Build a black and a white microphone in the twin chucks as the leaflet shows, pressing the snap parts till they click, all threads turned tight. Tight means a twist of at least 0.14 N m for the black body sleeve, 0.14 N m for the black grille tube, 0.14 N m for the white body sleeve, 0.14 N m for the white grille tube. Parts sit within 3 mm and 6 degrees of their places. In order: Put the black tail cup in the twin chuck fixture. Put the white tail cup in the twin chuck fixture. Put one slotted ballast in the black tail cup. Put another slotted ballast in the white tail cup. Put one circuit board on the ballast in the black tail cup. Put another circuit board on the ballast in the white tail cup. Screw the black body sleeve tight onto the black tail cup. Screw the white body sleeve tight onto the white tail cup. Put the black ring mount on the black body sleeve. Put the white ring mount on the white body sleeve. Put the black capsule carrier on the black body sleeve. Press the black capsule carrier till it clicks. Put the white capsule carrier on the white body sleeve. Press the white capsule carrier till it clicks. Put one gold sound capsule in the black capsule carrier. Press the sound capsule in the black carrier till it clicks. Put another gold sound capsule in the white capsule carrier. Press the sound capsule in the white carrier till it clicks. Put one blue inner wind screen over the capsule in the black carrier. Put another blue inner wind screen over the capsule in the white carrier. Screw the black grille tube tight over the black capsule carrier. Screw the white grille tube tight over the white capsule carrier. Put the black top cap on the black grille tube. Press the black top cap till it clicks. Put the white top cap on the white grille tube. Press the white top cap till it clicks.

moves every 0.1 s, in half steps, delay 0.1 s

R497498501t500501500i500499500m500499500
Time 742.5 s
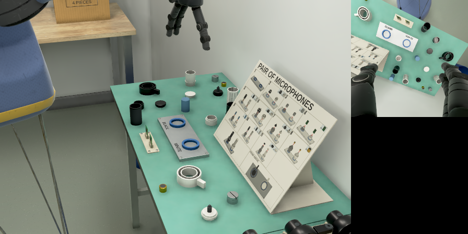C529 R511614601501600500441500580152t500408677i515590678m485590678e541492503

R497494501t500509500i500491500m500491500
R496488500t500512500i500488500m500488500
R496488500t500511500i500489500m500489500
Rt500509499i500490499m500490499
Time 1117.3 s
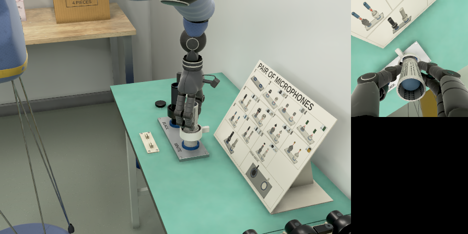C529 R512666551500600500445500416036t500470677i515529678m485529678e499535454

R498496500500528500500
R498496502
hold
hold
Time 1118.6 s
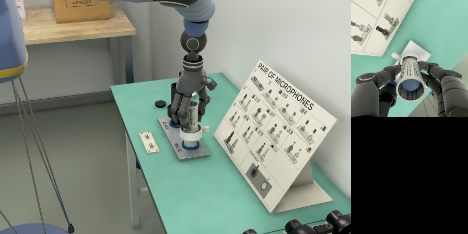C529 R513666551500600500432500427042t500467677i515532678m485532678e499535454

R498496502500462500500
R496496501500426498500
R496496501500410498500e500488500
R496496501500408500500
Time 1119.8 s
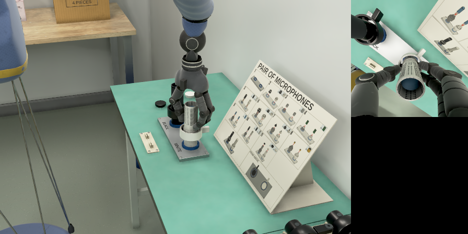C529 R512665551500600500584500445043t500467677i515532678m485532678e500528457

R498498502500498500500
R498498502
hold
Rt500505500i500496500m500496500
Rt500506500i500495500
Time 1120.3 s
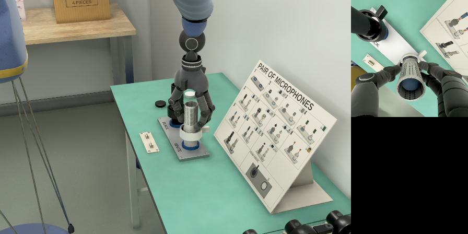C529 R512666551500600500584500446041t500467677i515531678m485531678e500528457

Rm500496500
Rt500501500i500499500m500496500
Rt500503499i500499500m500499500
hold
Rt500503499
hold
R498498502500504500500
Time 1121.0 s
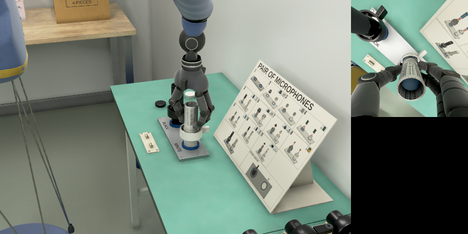C529 R512665551500600500584500446036t500471677i515529678m485529678e500528457

R498498502500530500500
R498496502500560500500
R498498502500580500500e497512491
R500498502498590500500
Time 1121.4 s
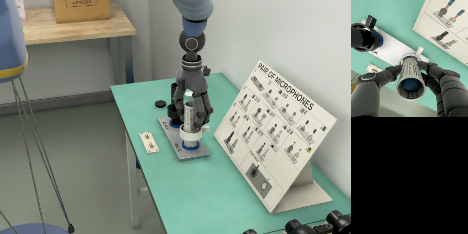C529 R512666551500600500557500418036t500471677i515529678m485529678e499530456

R500498502498596500500
R500498502500596500500e497516493
R500498500500596500500
R500496500500596500500
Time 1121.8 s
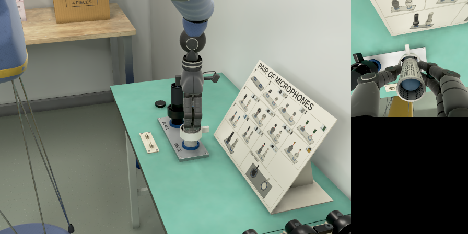C529 R512666551500600500488500401036t500471677i515529678m485529678e499533455

R498498500498590500500e499514496
R498498502498576500500
R500496502500560500500
R498496500500542500500
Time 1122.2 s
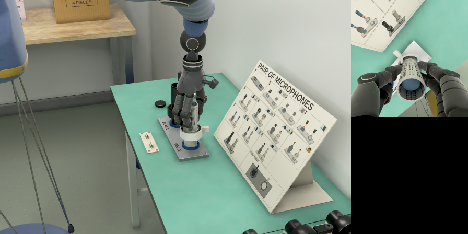C529 R513666551500600500435500424036t500471677i515529678m485529678e499535454

R498498500500526500500i500498499
R498498502
hold
hold
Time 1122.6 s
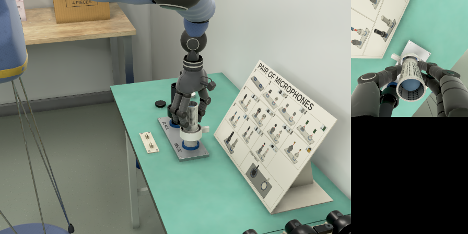C529 R513666551500600500427500432036t500471677i515529678m485529678e499536453

hold
Rt500502500i500499500
Rt500501500
Rt500499500i500501500m500501500
Rt500498500i500502500m500502500
Rt500497500i500503500m500503500
Rt500497500i500503500m500503500
Ri500501500m500501500
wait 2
R496496501500472500500e500492500
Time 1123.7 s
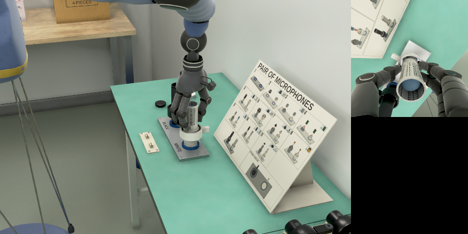C529 R513666551500600500427500432043t500467677i515532678m485532678e499536453

R496496501500432500500
R496496501500410498500
R496496501500404498500e500492502
R496496501500404500500
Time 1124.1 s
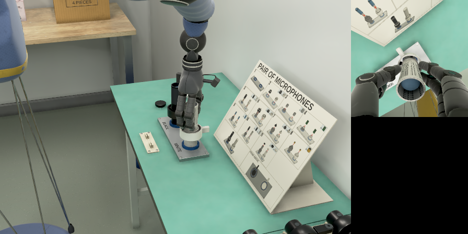C529 R512666551500600500479500402043t500467677i515532678m485532678e499533455

R496496501500404500500e501486504
R496496501500404500500
R496496501500404500500
R496498499500406500500e500490502
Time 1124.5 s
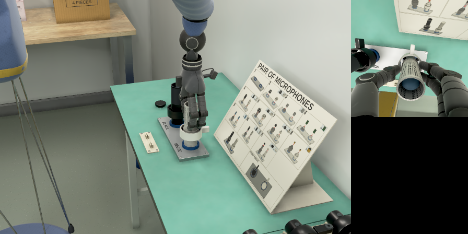C529 R512665551500600500550500413043t500467677i515532678m485532678e500530456

R496498499502406500500
R496496501502434500500
R498496502500472500500
hold
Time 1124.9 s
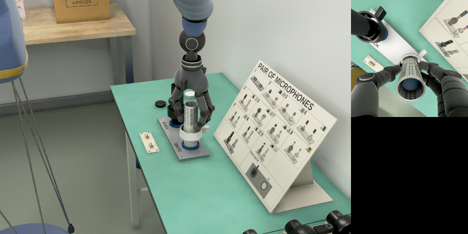C529 R512665551500600500584500446043t500467677i515532678m485532678e499529457

hold
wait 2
Rt500506500i500495500m500495500
hold
R496498499t500506500i500495500m500495500
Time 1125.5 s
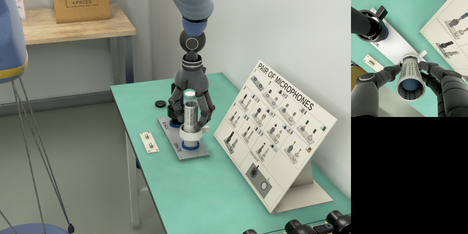C529 R512665551500600500584500446038t500469677i515530678m485530678e500529457

Rt500502500i500499500m500499500
Rt500502499m500499499
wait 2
Ri500498499
R498496502500508500500
R498496502500534500500e499502496
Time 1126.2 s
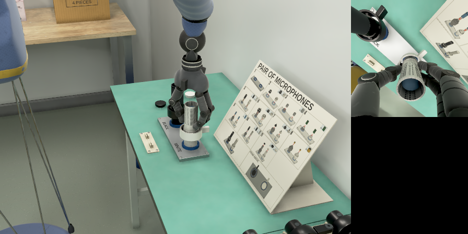C529 R512666551500600500584500446036t500471677i515529678m485529678e499529456

R498496502500560500500
R498496502498578500500
R500498502498588500500e499516494
R500498502500590500500
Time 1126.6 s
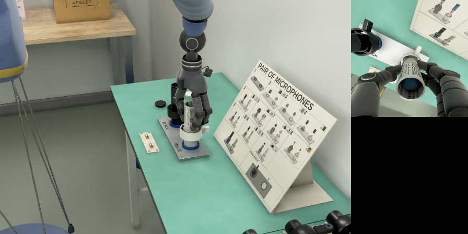C529 R512665551500600500549500413036t500470677i515529678m485529678e499531456

R498498502500586500500
R500496502498572500500e499508494
R500496502498558500500
R498498502500542500500
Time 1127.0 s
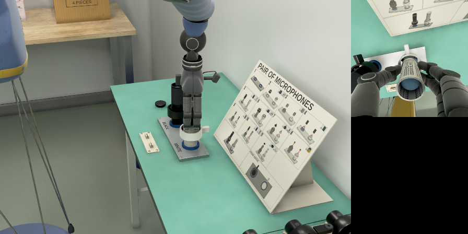C529 R512665551500600500492500400036t500470677i515528678m485529678e499533455

R498498502500526500500
hold
hold
R496498501500500498500
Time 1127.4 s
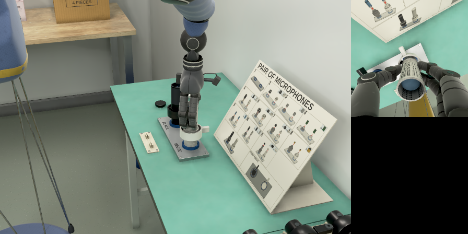C529 R512666551500600500476500403036t500470677i515528678m485529678e499533455

hold
hold
Rt500504499m500498500
Rt500507498i500496499m500495499
R498496502
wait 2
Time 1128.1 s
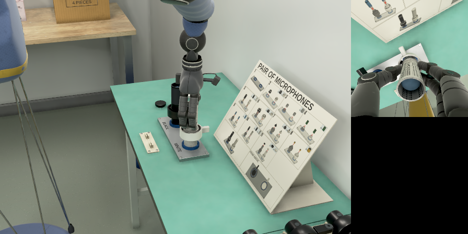C529 R512666551500600500476500403034t500471677i515528678m485528678e499534454

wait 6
R498496502500504500500
R498496502500514500500
R496496501500526500500
R496496499500534500500t500507498i500495499m500495499e498500498
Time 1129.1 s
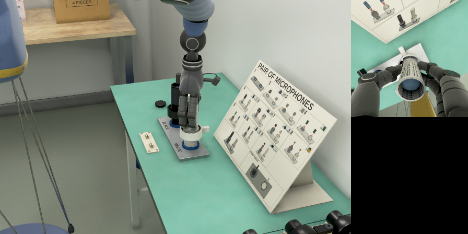C529 R512666551500600500469500405034t500472677i515528678m485528678e499534454

R498496500500536500500i500494499m500494499
R498496502498536500500t500508498
R498498502498538500500
R500498500500538500500
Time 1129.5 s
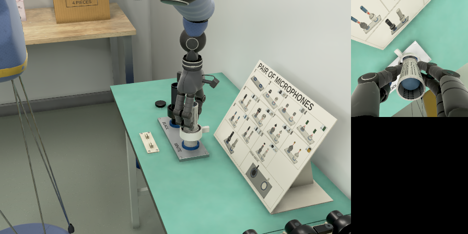C529 R512665551500600500444500417034t500472677i515528678m485527678e499534455

R498498500500536500500i500494498
R498498500500534500500m500494498
R498498500500534500500
R498498500500534500500
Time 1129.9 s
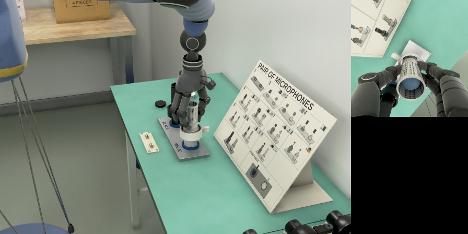C529 R513666551500600500424500435034t500472677i515527678m485528678e499536453

R498496502500530500500e498502498
R495496503500518500500
hold
hold
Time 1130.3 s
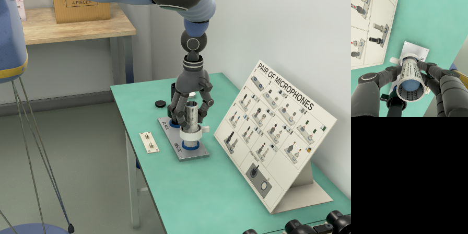C529 R513666551500600500414500449034t500471677i515527677m485528678e498536453

Rt500507498i500497500m500495499
Rt500502500i500499500m500498500
Rt500499500i500501500m500501500
Rt500498500i500502500m500502500
Rt500497500i500503500m500504500
Rt500496500i500504500m500505500
Rm500502500
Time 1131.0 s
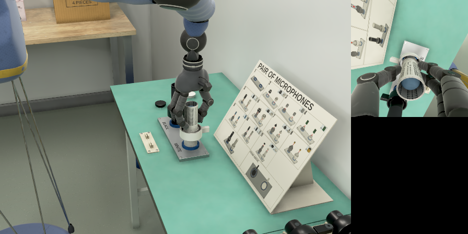C529 R513665551500600500414500449041t500468677i515531678m485532678e499536453

Rt500497500i500502500m500501500
hold
hold
Ri500501500
hold
Rm500501500
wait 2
R498480502t500493499i500507500m500507500
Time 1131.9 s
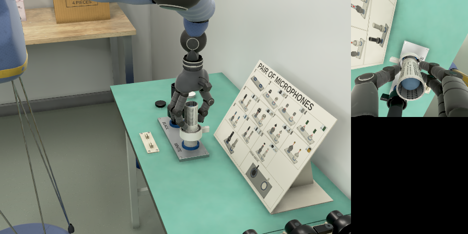C529 R513666551500600500414500449046t500465677i515533678m485534678e499536453

R498458502
R498438500
R495424503t500498500
R491414517e497456506
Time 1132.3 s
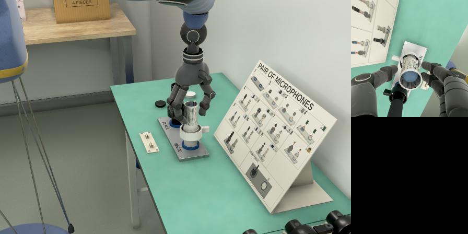C529 R513656551500600501414500449059t500458676i515540678m485540678e497531451

R485416536e506448523
R473446570e524442567
R464478599e539456600
R460496611e542482607
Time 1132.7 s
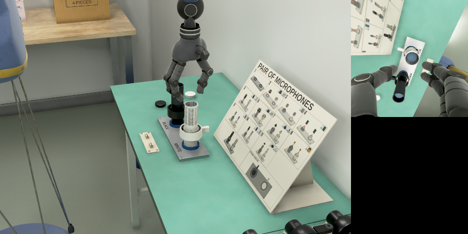C529 R509642562500600500414500449059t500458676i515540678m485540678e502519465

R458504610e538500606
R458508608e534506606
R458510608e529510609
R458516608e525516608
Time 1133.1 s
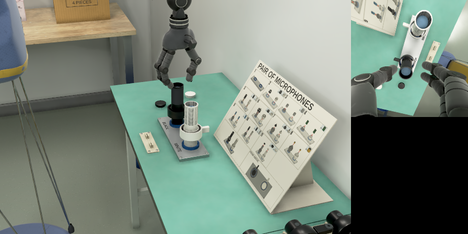C529 R501644586500600500414500449059t500458676i515540678m485540678e510519490

R458520610e522524614
R461528607e517528611
R462540601e512536606
R463556591e506546601
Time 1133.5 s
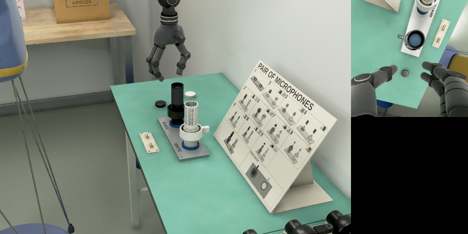C529 R492650610500600499414500449059t500458676i515540678m485540678e514524516

R469568582
R475582562
R482586544
R488580522
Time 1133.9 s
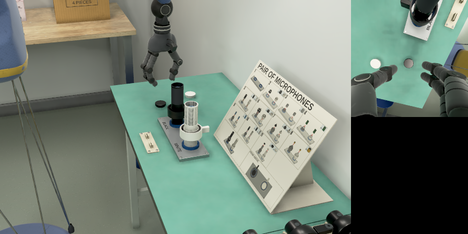C529 R486666626499600500414499449059t500458676i515540678m485540678e515537534

R494566509e500566510
R497548504e500552500
R496532501e498534498
R498514502e500518498
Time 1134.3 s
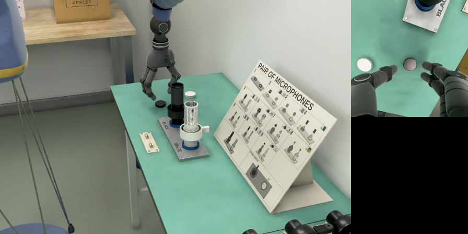C529 R486680629500600500414500449059t500458676i515540678m485540678e514547536

hold
hold
hold
hold
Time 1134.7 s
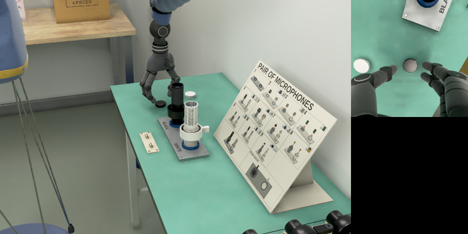C529 R486681629500600500414500449059t500458676i515540678m485540678e514547536

hold
R498498500
R498500500
hold
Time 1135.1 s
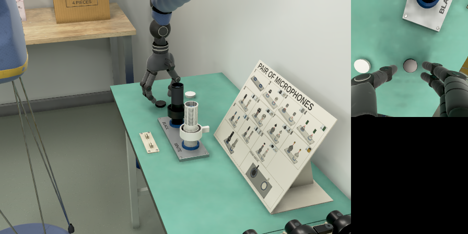C529 R486681628500600500414500449059t500458676i515540678m485540678e514548535

hold
hold
R498508502t500505500i500495500m500495500
R498520502
R496524501t500505500m500495500
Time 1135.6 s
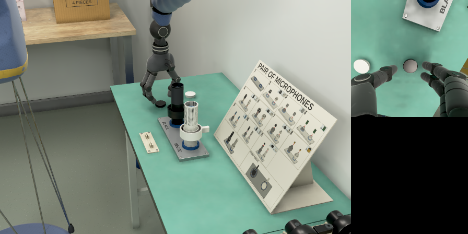C529 R486683629500600500414500449056t500460677i515538678m485538678e514550536

R496520501t500505500i500495500m500495500
R496514501t500505500i500495500m500495500
R498508500t500505500i500495500m500495500
Rt500505500i500495500m500495500
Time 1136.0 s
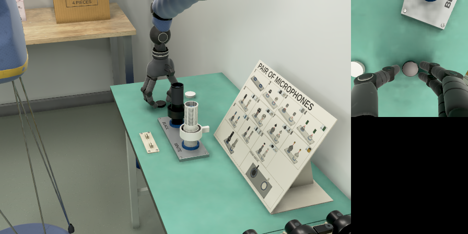C529 R485687629500600500414500449044t500466677i515532678m485532678e514552536

Rt500505500i500495500m500495500
R498498502t500505500i500495500m500495500
Rt500501500i500500501m500499500
Rt500503499i500498499m500498499
R498498502t500506498i500496499m500495499
R498496502t500508497i500494498m500494498
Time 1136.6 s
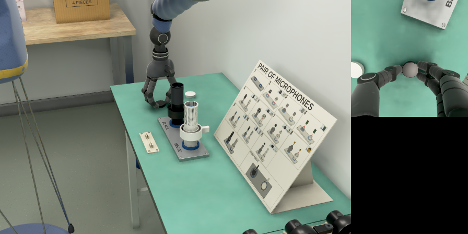C529 R486687629500600500414500449036t500470677i515529678m485529678e514552536

R498484502m500494498
R498470500t500508498i500494498m500493498
R501452492
R505436483
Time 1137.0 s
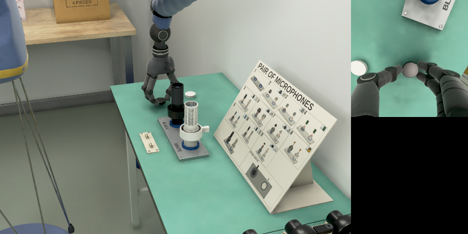C529 R486682628500600501414500449035t500471676i515528678m485529678e515549534

R511420472
R514410458e504432446
R520404445
R523402437
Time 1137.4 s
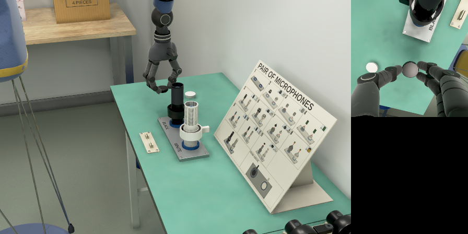C529 R489663619500600501414501449035t500471676i515528678m485529678e515534522

R527408430
R532412422
R533428419e482450405
R533444419e480454409
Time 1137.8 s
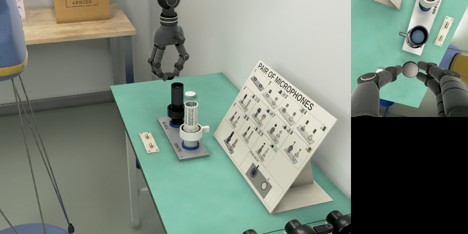C529 R496645602500600501414501449035t500471676i515528678m485529678e513522501

R527468428e480456429
R523488439e483464446
R515508460e490490464
R508516479e497512481
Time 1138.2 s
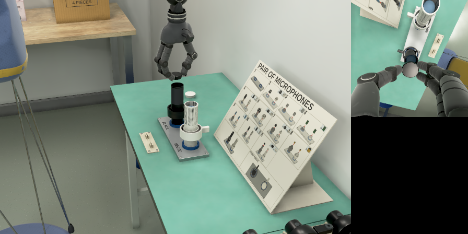C529 R502642588500600501414500449035t500471676i515528678m485529678e509515488

R503510492
R500502498498500500500
hold
R496496501
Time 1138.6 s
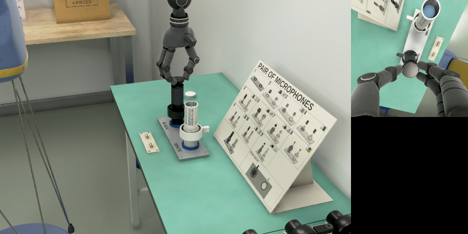C529 R502644587500600500414500449035t500471676i515528678m485529678e509516488

hold
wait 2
R497496504
hold
hold
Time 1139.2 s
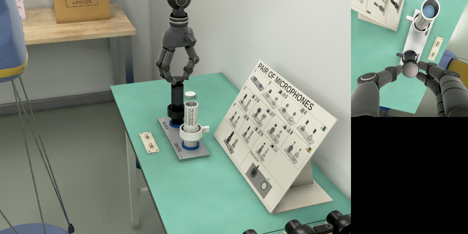C529 R502643587500600500414500449035t500471676i515528678m485529678e509516488

hold
R496504499502500498500t500506498i500496499m500495499
R496510499504500499500t500505499i500497500m500496500
R496508499t500504499i500498500m500497500
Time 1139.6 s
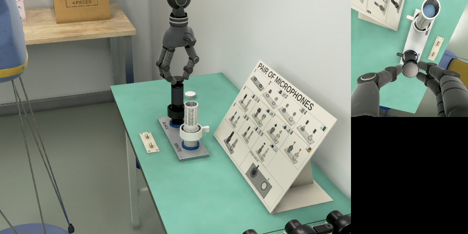C529 R502644587500600501414501449035t500471676i515528678m485529678e509517487

R496506501t500503500
R496506501m500497499
R498504502t500502499i500498499
R498504502m500498499
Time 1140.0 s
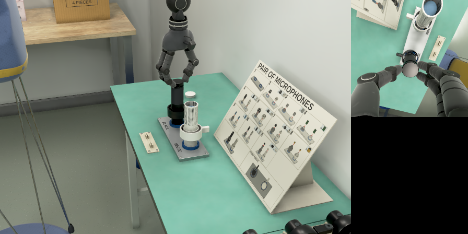C529 R502646587500600502414501449036t500470677i515529678m485529678e509519487

R498504502
Ri500499500
Rt500502500
hold
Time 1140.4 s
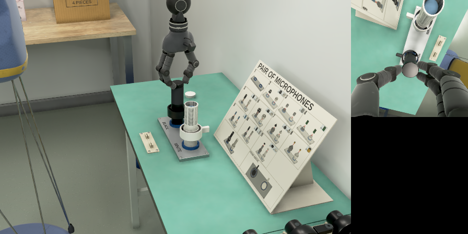C529 R502647587500600502414501449037t500470676i515529678m485529678e509519487

hold
Rt500501500i500499500m500499500
Rt500500499i500499500m500499500
Rt500498500i500502500m500502500
Rt500498500i500503500m500503500
Rt500498500m500502500
hold
R496492501
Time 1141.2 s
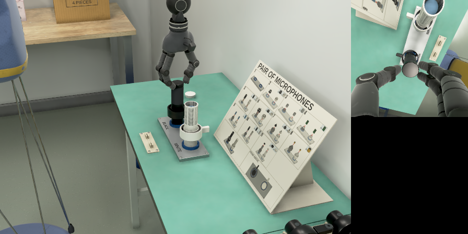C529 R502647587500600502414501449042t500467677i515532678m485532678e509519487

R496484501498500500500
R496476499496500499500
R492476499
R481482493
